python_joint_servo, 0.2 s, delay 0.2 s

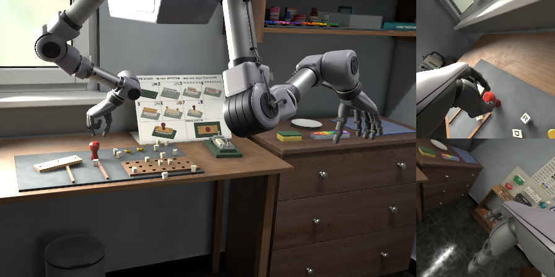R joints -19 28 129 16 -71 18, 385 -348 1072, 0 0 -100, 100 0 0, 96, tips 15 -12 123, 26 105 124, 5 106 125, -16 106 122, -40 102 103. L joints -43 28 109 8 -98 158, 58 480 905, 0 0 -100, 83 -56 0, 13, tips 15 -27 124, 22 -66 125, 5 -44 74, -11 -40 66, -27 -38 59. Torso joints 668. Base. Camera -688 -1052 1413, 61 74 -29, 78 -62 6
right.servo_j([-0.326, 0.490, 2.259, 0.284, -1.244, 0.321])
right.gripper.move(0.096)
right.move_thumb(0.015, -0.012, 0.123)
right.move_index(0.026, 0.105, 0.124)
right.move_middle(0.005, 0.106, 0.125)
right.move_ring(-0.016, 0.106, 0.122)
right.move_little(-0.040, 0.102, 0.103)
left.servo_j([-0.747, 0.483, 1.895, 0.134, -1.712, 2.760])
left.gripper.move(0.013)
left.move_thumb(0.015, -0.027, 0.124)
left.move_index(0.022, -0.066, 0.125)
left.move_middle(0.005, -0.044, 0.074)
left.move_ring(-0.011, -0.040, 0.066)
left.move_little(-0.027, -0.038, 0.059)
torso.move(0.668)
base.move(0.000, 0.000, 0.000)

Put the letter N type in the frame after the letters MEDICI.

right.servo_j([-0.321, 0.496, 2.256, 0.288, -1.243, 0.323])
left.servo_j([-0.737, 0.476, 1.892, 0.130, -1.719, 2.752])
base.move(0.010, -0.011, 0.038)
